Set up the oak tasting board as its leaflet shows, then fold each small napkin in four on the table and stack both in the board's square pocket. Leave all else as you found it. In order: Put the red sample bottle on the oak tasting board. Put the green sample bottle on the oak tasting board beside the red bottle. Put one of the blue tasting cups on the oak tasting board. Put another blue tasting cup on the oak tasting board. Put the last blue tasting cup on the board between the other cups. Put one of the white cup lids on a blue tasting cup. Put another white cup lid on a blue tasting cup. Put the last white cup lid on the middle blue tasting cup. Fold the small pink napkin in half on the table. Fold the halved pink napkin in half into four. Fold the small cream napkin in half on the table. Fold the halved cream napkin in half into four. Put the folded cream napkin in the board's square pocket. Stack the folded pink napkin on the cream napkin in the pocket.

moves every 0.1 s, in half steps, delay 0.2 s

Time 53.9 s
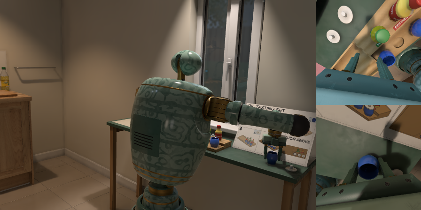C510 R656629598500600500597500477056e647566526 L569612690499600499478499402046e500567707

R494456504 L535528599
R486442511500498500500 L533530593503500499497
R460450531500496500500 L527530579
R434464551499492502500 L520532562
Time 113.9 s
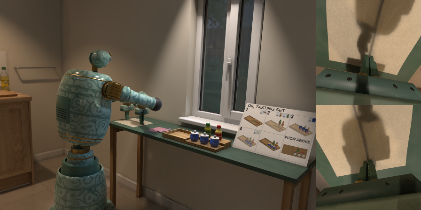C510 R471634785500600501568499573002e499582717 L438635816500600500432500427002e369599824

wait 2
R500496500498500499504 L500496500
R502484501497500501500 L499484502501500503500
R502464501 L501464503
R504448502 L502448501
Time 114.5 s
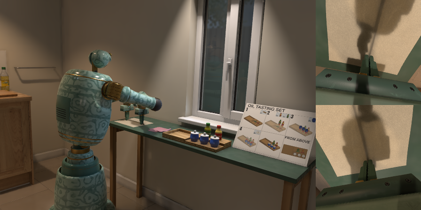C510 R471634785500600500568500573002e499581718 L438635816500600500432500426002e369597824

R504432504 L504432504
R507422508 L507422508
R514418516 L514418516
R523420525 L523420525
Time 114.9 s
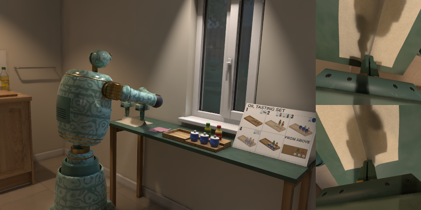C510 R472622786500600500568500573002e501571719 L439623817500600500432500426002e372586830

R536426536 L534426535500502500500
R537442537502500496500 L535442538504502497500e527442505
R512488511509500491500 L510488512509500491500e494480508
R480536478517500484500 L480534478514500485500
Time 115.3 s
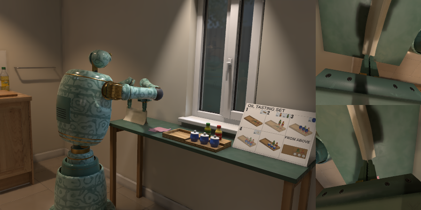C510 R477607791499600499568501573002e500562723 L443608822499600500432499427002e376575832

R461560458518500482500e518554460 L461560458518500482500
R455562452517500484500 L456560455518500482500
R454560454517500484500 L456558455517500484500
R456554453515500483500 L456554455517500484500
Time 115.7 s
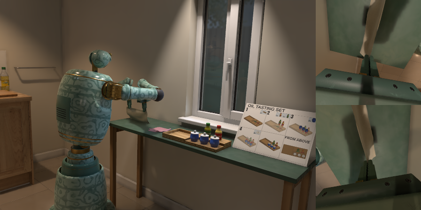C510 R475611789509599509567487573002e502566719 L441612820508599509432513427002e371578833

R456554453515500483500 L456554453517500484500
R458552454515500483500 L457554456517500484500e456560480
R464546461514500485500 L464546461514500485500
R469538469513500488500 L469536469513500488500
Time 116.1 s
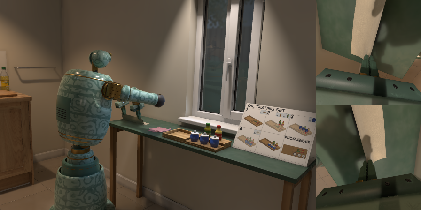C510 R465625778522595523564468569002e503577712 L431625809522595524435532431002e358593830

R478526478508500493500 L480524478508500493500
R488514485504500496516 L487516487504500496516
R495506493 L493508492
hold
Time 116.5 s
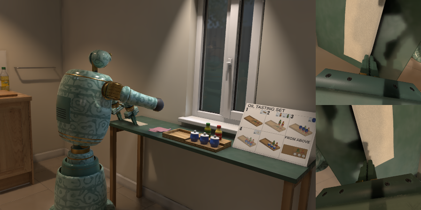C510 R459632772529591531562458566002e502582711 L426632803529591531438542434003e353599827

hold
R498498499 L500498500
R497492496 L498492499
R495484493501500498506 L494482495501500498506
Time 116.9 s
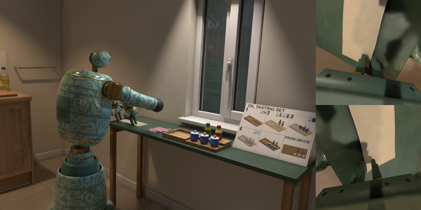C510 R459632772529590531562457566018e501582712 L425633803529590532438543434018e353599827

R490468488 L488468487
R486456488500496500505e505472512 L484456483499496502510
R495456506496480504500e506484496 L484458478494482504500
R508468529491464509504 L489468474490464506504
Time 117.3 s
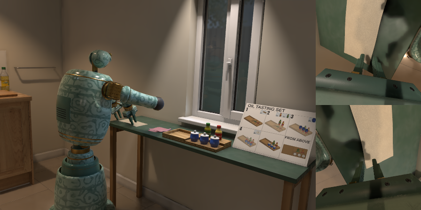C510 R457626770529590532561456567030e502578713 L423627801529590532439543433029e355595829

R518482549490452511500 L495482475487452507500
R520496557487446512504 L503492477486446506504
R518502561488444510500 L509500478482444504500
R515502559487442509504 L514500478483442503504e546466494
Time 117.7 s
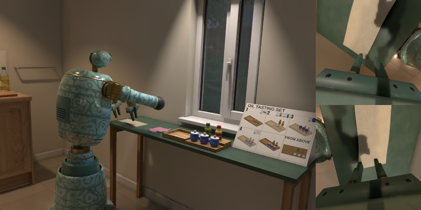C510 R460622778513594531539466586038e503579710 L422623796516594532462535414037e368582833

R511502557487442507500 L518500478481444502500
R508502556486442506504 L524500479482444500504
R504502554485442503500 L529500483484446496500
R501500550486442502504 L532498485483446494504e522496491
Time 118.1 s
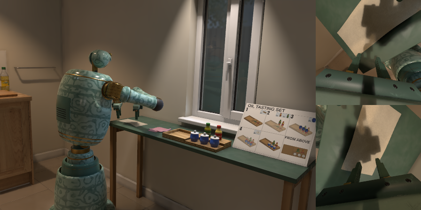C510 R462622791497597522501478598046e500581716 L426623791503597523501523403045e377576831

R500500545487444500500 L536500487483446494500e518504491
R499500542486444497503 L541500490484444492503e516504490
R497500537487444495500 L543498495486446488500e511504492
R494500533488446494503 L542498497488450489503e508506493
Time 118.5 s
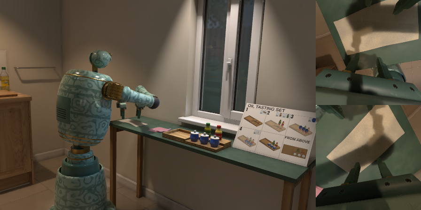C510 R462623800490599509465488593053e494579725 L433623789500599514536513408052e380575830

R495500527489454495500 L536500500489458490500e508506493
R497500519492464494500 L530500502493466492500e504506496
R498500513496476496500 L520500501496476494500
R499498506497486496500 L512498499498486495500
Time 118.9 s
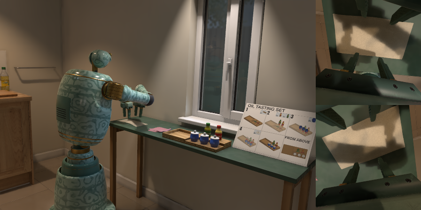C510 R461623806493600496432499573056e483576738 L442623789503600506568502427055e383576828

R501498503499494497500 L506498501
R499498502501496498500 L502498501499498497500
hold
L498500499500500500500
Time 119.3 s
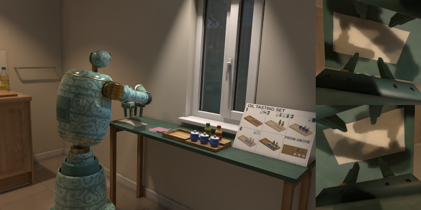C510 R461623808495600494427501568056e480575740 L444623789505600505573500432055e383576828

hold
hold
R496508498 L499508497
R495520497 L498518499
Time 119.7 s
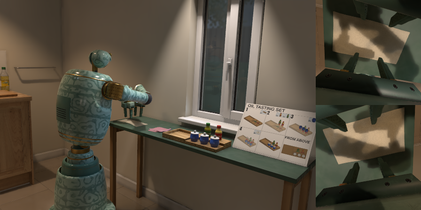C510 R461623808495600494426501568056e480575740 L444623789505600505573500432055e383576828

R493534496499500502500 L498536499501498498500
R493544496 L496546498
R495540497 L496540498
R496526498 L498528499
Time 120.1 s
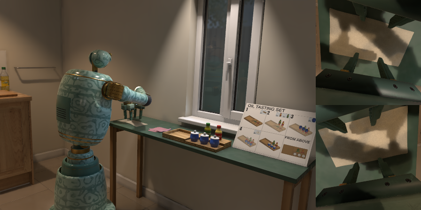C510 R460630807494600494426500568056e479579740 L444630789506600506574500433055e382581827

R498516499 L500520500
R498512499 L500514500
R500508500
L498504499
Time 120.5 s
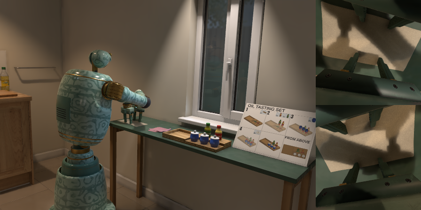C510 R460634807495600494426500568055e478582739 L444635789506600506574500432055e381584826

R501506498500500500500 Le499510497
hold
hold
R500506500500500500494 L498504499500500500494
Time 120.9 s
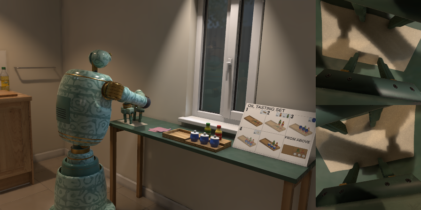C510 R460634807494600494426500568055e479582739 L444635789506600506574500433055e381585826

hold
R501506498500500500494 L500504500500500500494
L500506500
R501506498500500500494 L500506500500500500494
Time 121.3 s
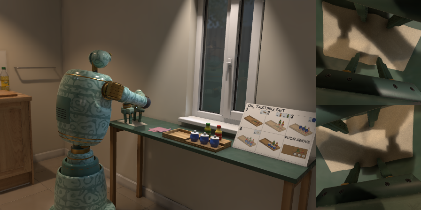C510 R460634807495600494426500568044e478582739 L443635789506600506574500433045e381585826

hold
R500506500499500502494 L498506499500500500494
hold
R501508498500500500494 L500506500499500502494
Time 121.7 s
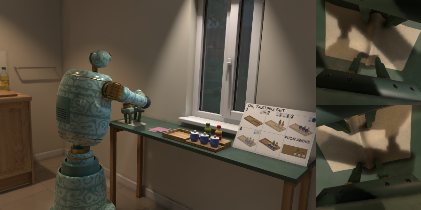C510 R460634807494600494426500568032e479582739 L444635789506600506574500433034e381585826

hold
R501506498500500500494 L500506500500500500494
hold
R500506500498500499494 L498506499500500500494
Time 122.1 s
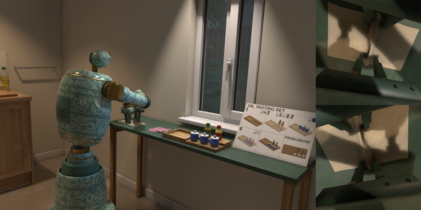C510 R460634807495600495426500568021e479582739 L444635789506600506574500433022e381585826

hold
R501508498500500500495 L498506499500500500494
hold
R501506498499500502497 L500506500500500500497
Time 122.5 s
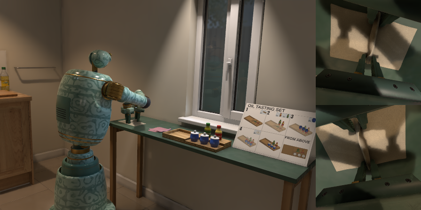C510 R460634807495600494426500568010e478582739 L444635789506600506574500433011e381585826

hold
R501506498500500500497 L498506499499500502497
R501508498
hold
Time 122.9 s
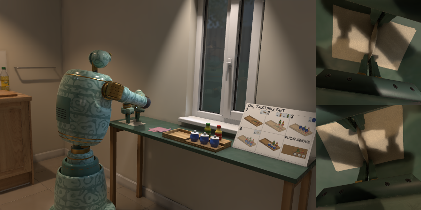C510 R460634807494600494426499568003e478582739 L444635789506600507574500433003e381585826

R501508498498500499500
hold
R501508498498500499504
hold
hold
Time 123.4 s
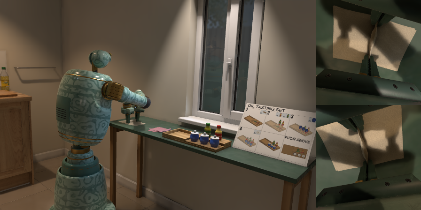C510 R460634807495600494426500568003e478582739 L444635789506600506574500433003e381585826

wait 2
R501498498 L498498499
R500484500 L497486501
R499464502 L497466501
R495446502 L495448502
R492432507 L490432506
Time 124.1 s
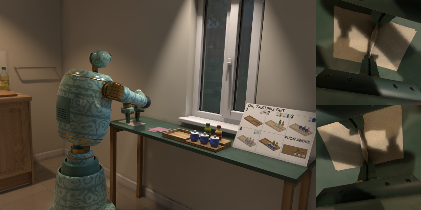C510 R460633807495600494426500568003e479581740 L443634789505600506574500433003e381584826

R487422513499500502500 L485424512
R475420523 L475422523e478442525
R465424534 L464426531e466448528
R458436539 L456438538e454454528
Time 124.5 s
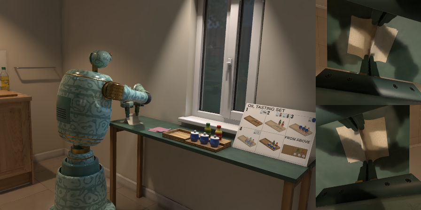C510 R458617809494600494426500568003e478570744 L441618792506600506574500432003e380570831

R459454537502500501500 L460454536501500503500e457464523
R489494508505500503500 L489496508502500505500
R526534475508500506500 L524536474505500507500
R553552453511500510500 L551550452510498512500
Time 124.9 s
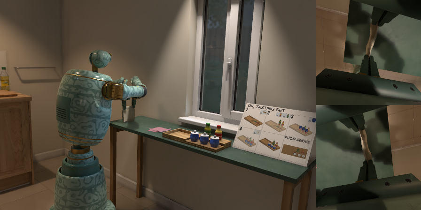C510 R449606817494600494426499567003e470563749 L433607799506600506574500433003e373564835

R558548447512502513500 L557544446513498513500
R551546448514502516500 L550544449515500514500e592508439
R548550450517500520500 L547548452517500515500e586514432
R545556456519500521500 L545554456518500518500e583514425
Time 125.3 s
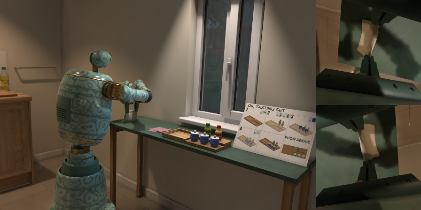C510 R458614809488599500427491568003e483573739 L442615791497599512574510433003e387564828

R543556459518502518500 L543554459520498517500e577514420
R537550463516502517500 L537548463517498515500
R529540470513500513500 L530540468514500512500
R520528479511500510500 L521530477510500507500
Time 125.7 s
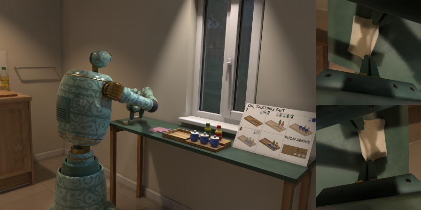C510 R469627799472595514431470565003e493590719 L452628782482595526571531437003e407568809

R511516488506500505515 L512518486506500505515
R505508494
L501502498
hold
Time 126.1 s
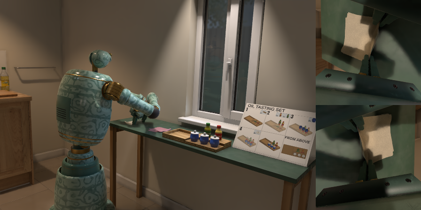C510 R473632795466592520433461563016e494595713 L456633777476592531569539439018e412570802

R500498500 L501498498
R502492496 L502492496
R504482496500500500506 L504482493500500500506
R511464492 L506466488
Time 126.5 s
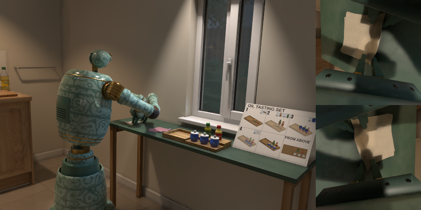C510 R473632795466592520433461563018e495595713 L456633777476592531569539439018e412569801

R516452490500500500503 L505452485500500500506
R515454497497500496500 L484446496497500496500
R512466504493500492500 L458446512492500494500e467466557
R504480509493500487500 L436456533487500491500e444478584
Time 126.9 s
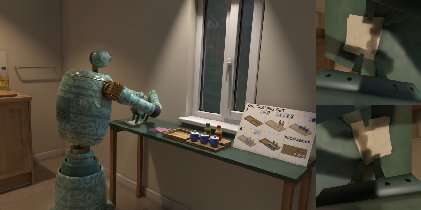C510 R476624794466592520433462563027e498589712 L458625775477592531569538439028e413562802

R500492509492500485500 L425468545485500490504e426488593
R498498504491500487500 L424474553486500493500e416496590
R497498496491500487504 L427476559486500493500e409502582
R494500490490500484500 L431480566486500493500e402508574
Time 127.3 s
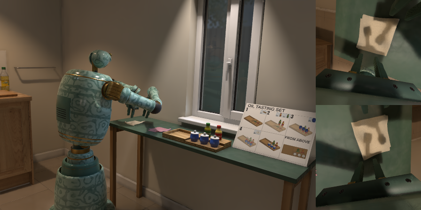C510 R477621795474595516430470565027e498586716 L446617781483596524571529436032e403559816

R487498487490500484503 L433484569486500493505e395512566
R481498479491498487500 L438486574486500493500e389518556
R479500476491500487500 L445488577488500492500e390522545
R474498471491500487500 L454490582488498492500e391524534
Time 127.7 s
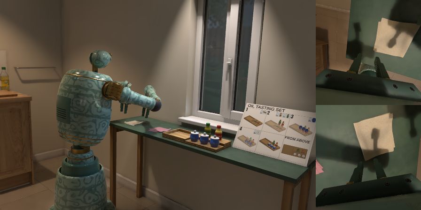C510 R475621793486599509427484567032e498582719 L430613795491599513573516433037e376561834

R468498470490500488500 L459494580488498494503e401524522
R467498472492500489503 L469496574489500495500
R469498477494500490500 L479498559492500494500
R479500485 L489498539
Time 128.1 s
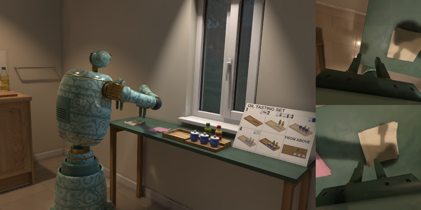C510 R469621787495600503426495567035e498578719 L420611812497600503574505433040e355566839

R487500491497500496500 L493500523496500498500
R494498495 L497500510
R496498498 L498500504
L499498502
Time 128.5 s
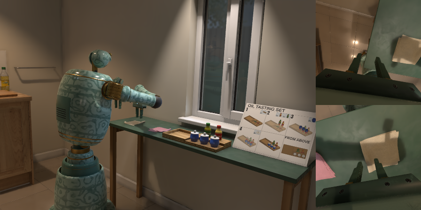C510 R466621785500600501426499567035e498577720 L418610819500600500574500432040e350568839

hold
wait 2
R499506497
R501514498501498503500
R504528497504498506500
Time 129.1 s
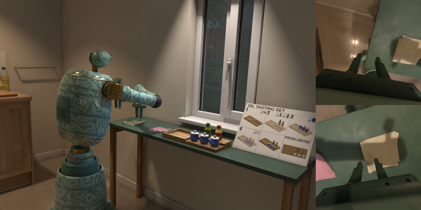C510 R465621785500600500426500567035e498577720 L418610820500600500574500432040e350568839

R506538496507496508500
R504544497508496506500
R504544497505498503500
R501534498
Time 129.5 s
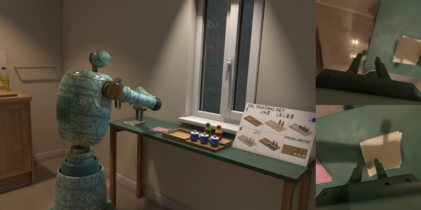C510 R466628784495600503425494566035e498585716 L418610820500600500574500432040e350568839

R500520500
R498508499
R498502499
hold
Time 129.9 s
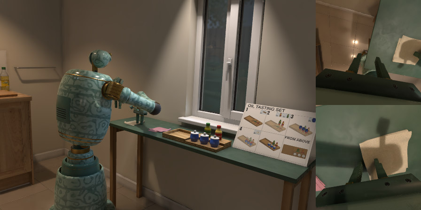C510 R466634784494600505425493565035e497588715 L418610820500600500574500432040e350568839

hold
R496502503501500503491
R493500505501500503484
R489500508
R492500507502498501494
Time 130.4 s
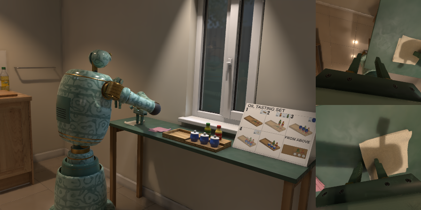C510 R466634784494600505425492565019e497589715 L418610820500600500574500432040e350568839

R493498505
R494496504500500500493
R493494505500500500493
R495494506500500500495
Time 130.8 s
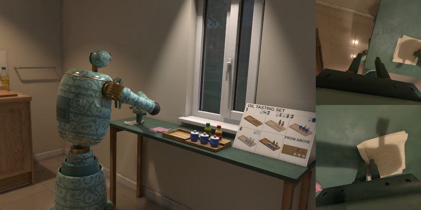C510 R464634786493600505424491565010e496589716 L418610820500600500574500432040e350568839

R496494503500500500495
hold
hold
hold
